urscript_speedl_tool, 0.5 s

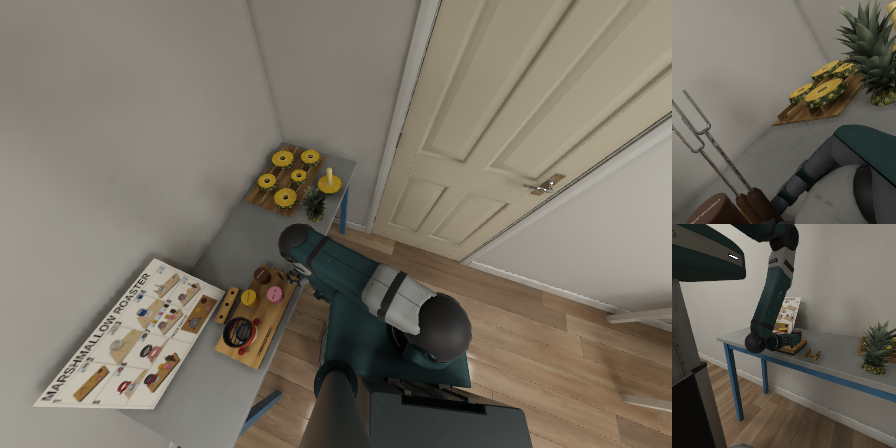R -186 888 249, -96 29 -6, -5 4 100, 1, tips 15 35 124, 16 57 126, 7 45 63. Base. Camera 1837, 0 87 49, 100 0 0

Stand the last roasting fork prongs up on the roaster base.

speedl(in_tool([-0.021, 0.001, 0.006, 0.00, 0.02, 0.00]), a=5)
rq_move(255)
set_thumb([0.000, 0.000, 0.000])
set_index([0.000, 0.000, 0.000])
set_middle([0.000, 0.000, 0.000])
set_base([0.000, 0.000, 0.000])
